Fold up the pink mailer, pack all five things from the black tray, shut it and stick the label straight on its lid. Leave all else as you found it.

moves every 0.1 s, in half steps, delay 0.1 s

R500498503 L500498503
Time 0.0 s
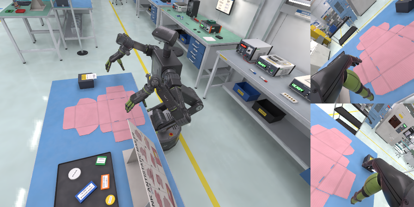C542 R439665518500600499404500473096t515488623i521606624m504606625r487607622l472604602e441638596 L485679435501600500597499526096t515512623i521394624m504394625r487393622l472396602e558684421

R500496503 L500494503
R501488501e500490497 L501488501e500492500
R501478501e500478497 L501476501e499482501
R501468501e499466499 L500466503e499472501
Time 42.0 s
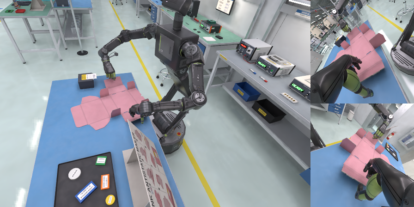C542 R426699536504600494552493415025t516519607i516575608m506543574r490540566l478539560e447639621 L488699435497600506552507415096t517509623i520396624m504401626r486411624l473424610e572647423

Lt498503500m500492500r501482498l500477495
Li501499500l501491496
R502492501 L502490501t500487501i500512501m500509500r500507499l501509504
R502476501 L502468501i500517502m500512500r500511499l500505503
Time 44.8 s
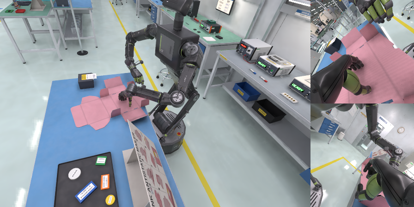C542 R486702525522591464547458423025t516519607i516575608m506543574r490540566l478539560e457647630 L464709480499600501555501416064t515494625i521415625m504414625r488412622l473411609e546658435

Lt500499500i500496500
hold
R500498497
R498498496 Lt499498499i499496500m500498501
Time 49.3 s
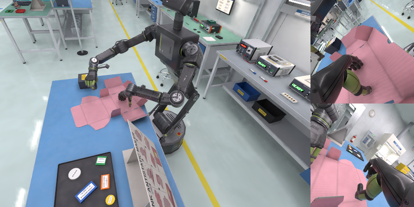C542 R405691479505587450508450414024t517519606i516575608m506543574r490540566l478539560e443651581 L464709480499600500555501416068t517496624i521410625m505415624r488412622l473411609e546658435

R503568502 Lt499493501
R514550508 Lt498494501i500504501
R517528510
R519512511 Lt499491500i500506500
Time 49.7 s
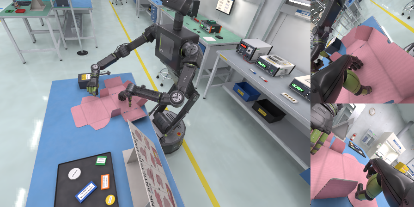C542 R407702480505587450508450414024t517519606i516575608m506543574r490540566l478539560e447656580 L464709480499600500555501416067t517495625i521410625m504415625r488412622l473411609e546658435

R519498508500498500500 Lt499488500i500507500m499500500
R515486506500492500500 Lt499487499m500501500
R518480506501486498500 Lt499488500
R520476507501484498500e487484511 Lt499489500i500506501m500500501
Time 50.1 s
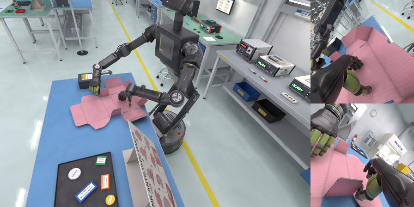C542 R411700482507587451513450414024t515520606i516575608m506543574r490540566l478539560e447656583 L464709480499600500555501416068t517495624i521410625m505415624r488412622l473411609e546658435

R525474510500484500500 Lt499491501i500505501
R529472514500482500500 Lt498493501m499499501
R536474516501480498500t503499500 Lt498494500i500504500
R542476518501478498500t505498500
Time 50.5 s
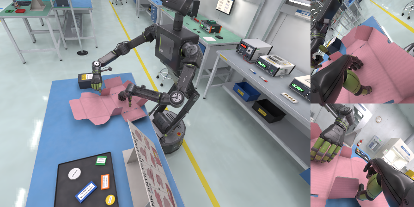C542 R417694485513587452525450417023t512520606i516575608m506543574r490540566l478539560e444653586 L464709480499600500555501416067t517495624i521410625m505415625r488412622l473411609e546659435

R546480521501478498500 Lt498491500i500505500
R549486525501478498500t507498501 Lt498492501
R552494527500478497500t507498501 Lt498493501i500504501
R553500529500478497500 Lt498494501
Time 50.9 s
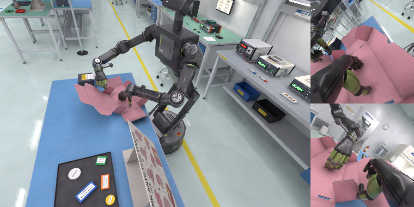C542 R426690490521587455538450422023t515521606i516575608m506543574r490540566l478539560e444652591 L464709480499600500555501416068t517496624i521410625m504415624r488412622l473411609e546659435

R553506526501478498500t507497501e502500518 Li500503501
R547512524501478498500t505496501 Lt499493500i500504500
R542514523501478498500 Lt499491500i500505500
R539518521500478500500 Lt499489500i500506500m500500501
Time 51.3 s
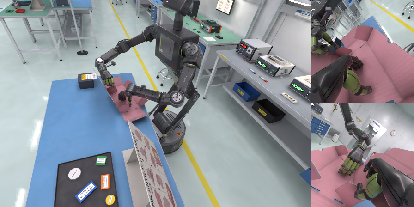C542 R437691496529587459550450429025t520519606i516575608m506543574r490540566l478539560e445652594 L464709480499600500555501416068t517495624i521410625m504415625r488412622l473411609e546658435

R528516513500484500500 Lt499490500
R514512505 Lt499492501i500505501m500499501
Rt501498501 Lt499493501i500504501
Rt500497501 Lt499494500
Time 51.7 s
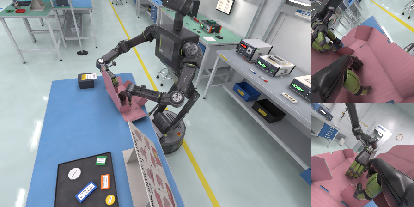C542 R441692498531587461555450433024t521519606i516575608m506543574r490540566l478539560e445653594 L464709480499600500555501416067t517495624i521410625m504415625r488412622l473411609e546658435

R498506499t498497501 Lt499493500
Lt499490500i500506500
Rt497497500
Lt499491500
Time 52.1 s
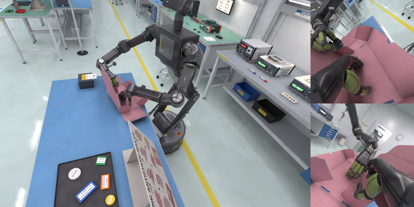C542 R441692498531587461555450433024t519520607i516575608m506543574r490540566l478539560e445653594 L464709480499600500555501416068t517495624i521410625m504415625r488412622l473411609e546659435

Lt499493500i500505500
Rt499496500 Lt499494500i500504500
L511528495t499494501m500499501
Rt500496500 L511506495t499499501i500500501m500495501r500497500l500497499
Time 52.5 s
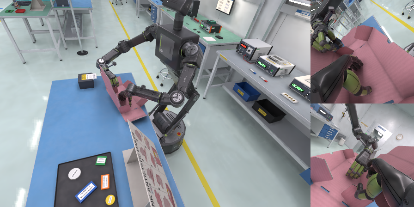C542 R441692498531587461555450433024t518520606i516575608m506543574r490540566l478539560e445653594 L464709480499600500555501416068t516495624i521410625m504415624r488412622l473411609e546658435

L508476496t499505501i500496501m500491501r500492500l500494498
Rt501495500 L506438499t499510500i500492501m500490501r500491500l500493498
Rt500494500 L506408499502500501500i500494500m500493500l500495498
Rt500493500 L512402497505500504500r500497500
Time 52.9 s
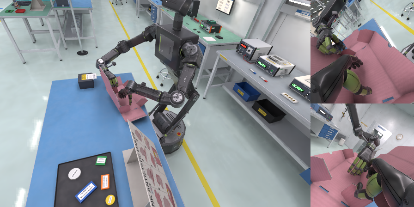C542 R440692497531587461555450433023t519521606i516575608m506543574r490540566l478539560e445653594 L465698479500600500555501416083t515502625i521404626m504404626r487404622l472403606e546655432

L523414485511500505500
Rt500493500 L541438470520498510500l499497499
Rt500493500 L555462461528498513500
L560480457529498514500
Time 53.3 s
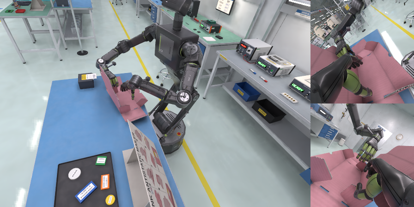C542 R440691497531587461555450433025t520519606i516575608m506543574r490540566l478539560e445653595 L473684475493599514555516418084t515503625i521403626m504403625r487403622l472403606e558651426

L560488454531498515500
Rt500494499 L558492458529498514500
L551494463527498514500
Rt500495499 L543496472522498511500
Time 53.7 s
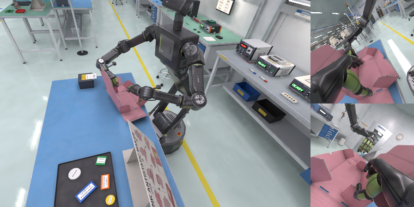C542 R441691497531587462555450433026t521518607i516575608m506543574r490540566l478539560e445653594 L485681466481592535553539425085t515503625i521403626m504403625r487403622l472402606e578652425

L528498481514500505500e534494500
L513500492506500502500
L503500500
Rt498496498
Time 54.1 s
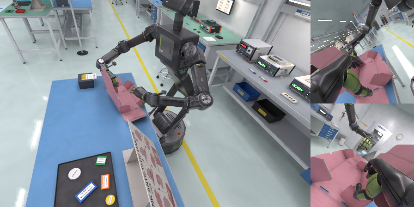C542 R440691497531587462555450433026t522518606i516575608m506543574r490540566l478539560e445653594 L488681464479589541552546428085t515503625i521403626m504403625r487403622l472402606e583651425

hold
Lt502499500i500498499
Lt526484501i501491497m500493500r500498500
Lt552457491i503471487m500478499r499486497l498496498
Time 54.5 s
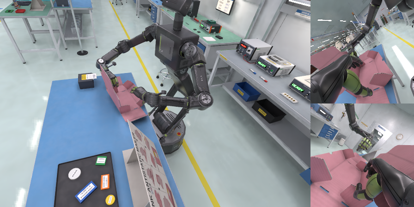C542 R440692497531587462555450433025t521519606i516575608m506543574r490540566l478539560e445653594 L488681464479589540552545428084t521500625i521401625m504402626r487402622l472402606e583651425

Lt555431472i504463479m500461491r498476493l495490494
Rt498496498 Lt527418455i504467477m500459483r496460480l491480485
Lt491431457i503480483m500471483r496468480l490479482
Lm500487490r498484488
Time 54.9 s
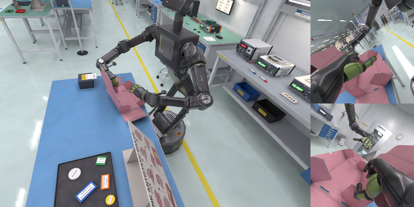C542 R440692497531587462555450433025t520519606i516575608m506543574r490540566l478539560e445653594 L488681464479589540552545428047t578424591i525363603m504360614r484368609l466390598e583651425

Lt485485491i501496496m500491491r499492492l496493492
Lt493495498r499496496l499496496
L500506503m500495495l499496495
R500508500t500495499 L506526505500500503500t497499500
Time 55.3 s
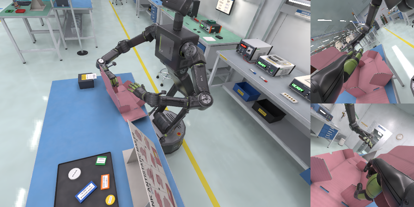C542 R440692497531587462555450433024t519519606i516575608m506543574r490540566l478539560e445653594 L488682464479589540552545428030t557397575i527357597m504347603r482356598l461380589e583651425

L511546508501498506500t499499499
L514560508500498507500
L516568509500498507500
L516572512500496507500
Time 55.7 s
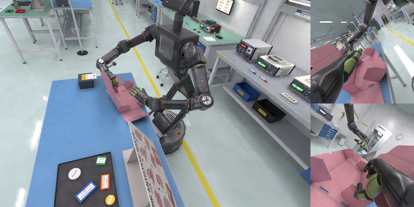C542 R441692497531587462555450433025t520519606i516575608m506543574r490540566l478539560e445653594 L491694465474588541551548429029t556396574i527357597m504346602r482356598l461379588e587656429

Rt500495499 L513564509
L509550504499498504500
L505536504e501510508
L502526504
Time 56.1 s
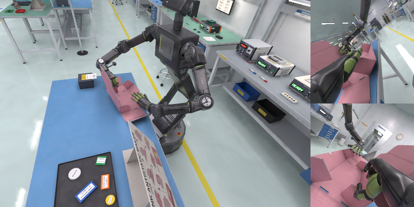C542 R441692497531587462555450433025t520519606i516575608m506543574r490540566l478539560e445653594 L493706466470586540551550430029t556396574i527357597m504346602r482356598l461379588e589660433

L497516500
L487508493
L479504488
L474506484
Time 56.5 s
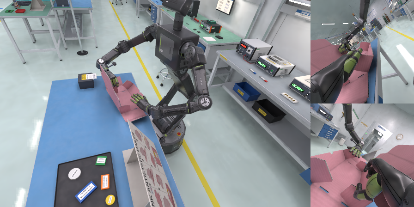C542 R441692497531587462555450433025t520519606i516575608m506543574r490540566l478539560e445653594 L490707465470586541550551430030t557396573i527356595m504346602r482356598l461379588e586662433

Rt499495499 L473508483t499500501i499501502
L472510485t497500503i500502502
L472512485t497501503
L470510483497498500500t498501504i501500500
